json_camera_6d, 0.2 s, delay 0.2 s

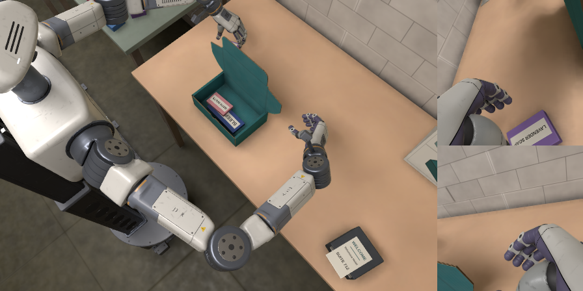R 258 -71 1035, -43 -37 83, 81 -56 17, 42, tips 15 19 124, 21 75 125, 4 75 125, -13 76 121, -28 78 109. L 44 -428 1315, 8 37 92, -90 -37 22, 85, tips 15 4 125, 21 -96 125, 4 -97 125, -12 -99 122, -28 -98 106. Camera 1933, -7 -38 -92
{"right": {"position": [0.258, -0.071, 1.035], "rotation": [-0.404, -0.739, -0.539, 0.809, -0.564, 0.167], "gripper": 0.042, "thumb": [0.015, 0.019, 0.124], "index": [0.021, 0.075, 0.125], "middle": [0.004, 0.075, 0.125], "ring": [-0.013, 0.076, 0.121], "little": [-0.028, 0.078, 0.109]}, "left": {"position": [0.044, -0.428, 1.315], "rotation": [-0.424, 0.851, -0.308, -0.902, -0.368, 0.224], "gripper": 0.085, "thumb": [0.015, 0.004, 0.125], "index": [0.021, -0.096, 0.125], "middle": [0.004, -0.097, 0.125], "ring": [-0.012, -0.099, 0.122], "little": [-0.028, -0.098, 0.106]}}

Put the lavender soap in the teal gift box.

{"right": {"position": [0.258, -0.071, 1.035], "rotation": [-0.404, -0.739, -0.539, 0.809, -0.564, 0.167], "gripper": 0.042, "thumb": [0.015, 0.019, 0.124], "index": [0.021, 0.075, 0.125], "middle": [0.004, 0.075, 0.125], "ring": [-0.013, 0.076, 0.121], "little": [-0.028, 0.078, 0.109]}, "left": {"position": [0.048, -0.407, 1.363], "rotation": [-0.432, 0.847, -0.308, -0.899, -0.376, 0.226], "gripper": 0.073, "thumb": [0.015, -0.002, 0.124], "index": [0.021, -0.087, 0.125], "middle": [0.004, -0.089, 0.125], "ring": [-0.012, -0.092, 0.122], "little": [-0.028, -0.092, 0.108]}}
